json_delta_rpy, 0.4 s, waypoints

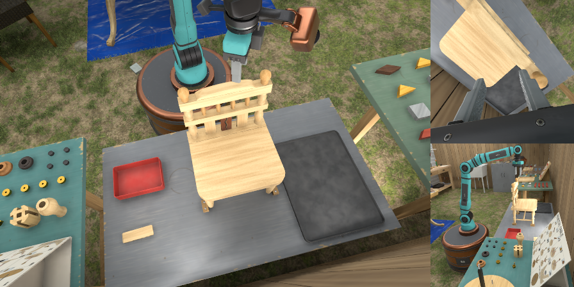R 462 -504 515, 0 0 -100, 0 100 0, 48. Base. Camera 563 -933 970, -19 43 -88, 95 30 -6

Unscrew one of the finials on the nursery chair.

{"arm": {"position": {"x": -0.1, "y": 0.0, "z": 0.0}, "rotation": {"roll": 0.0, "pitch": -0.1, "yaw": 0.0}}, "base": {"forward": -12.6, "left": 4.7, "turn_left": 6.3}}
